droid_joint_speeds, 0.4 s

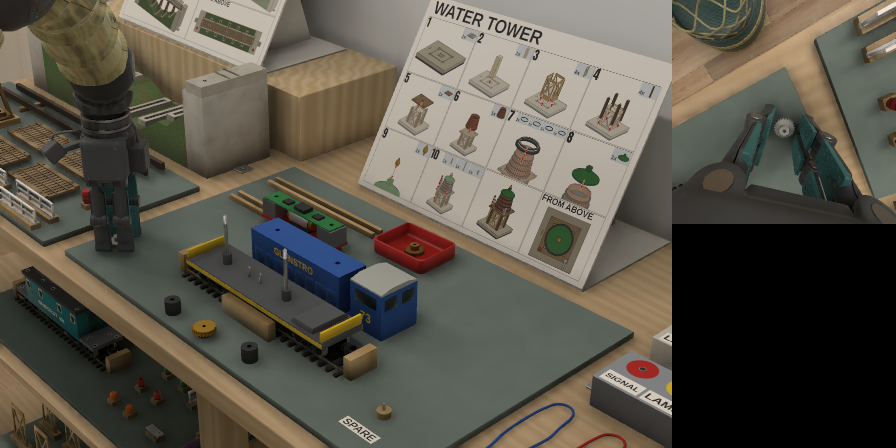R joints 135 -17 57 90 -35 -56 97, 553 353 29, 0 0 -100, 37 93 0, 33. Torso joints 440. Camera 393 -1005 734, 29 84 -46, 94 -33 -1

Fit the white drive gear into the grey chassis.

[0.00, 0.00, 0.00, 0.00, 0.01, 0.00, 0.01, 0.84, 0.000]
